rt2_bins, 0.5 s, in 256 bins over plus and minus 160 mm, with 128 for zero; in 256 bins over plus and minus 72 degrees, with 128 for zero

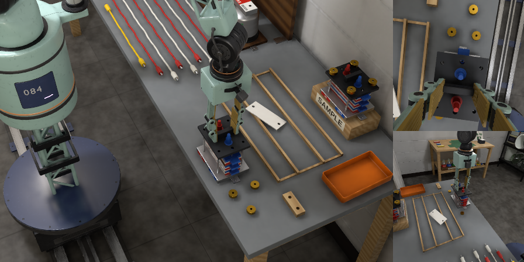R 570 448 150, 0 0 -100, -1 -100 0, 59. Base. Camera 1538 -120 1428, -59 29 -75, 45 89 -1

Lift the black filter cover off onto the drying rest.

0 145 176 146 128 128 128 182 128 128 128
